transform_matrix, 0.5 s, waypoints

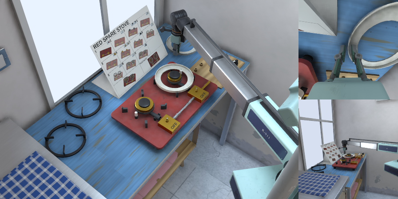R 956 276 19, 0 0 -100, 81 -58 0, 17. Base. Camera -433 630 1241, 65 -9 -75, -14 -99 0
matrix: 0.581 0.814 0.000 0.956 0.814 -0.581 -0.004 0.276 -0.003 0.003 -1.000 0.019; gripper: 0.017
base: 0.000 0.000 0.000

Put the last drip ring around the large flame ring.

matrix: 0.581 0.814 0.002 0.956 0.814 -0.581 0.004 0.276 0.004 -0.001 -1.000 0.025; gripper: 0.000
